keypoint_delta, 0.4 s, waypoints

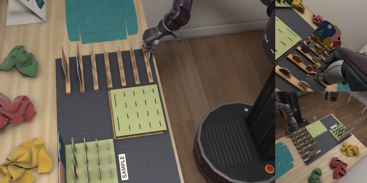R 49 1080 928, -8 100 0, -99 -8 -12, 0, tips 12 35 105, 14 46 106, 5 37 58, -8 34 51, -18 34 46. Base. Camera 1206, 0 83 56, 100 0 0

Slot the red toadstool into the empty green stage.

R523513345502499500501500502t500505499i501494498m500500500r500500500l500500500 B500500500
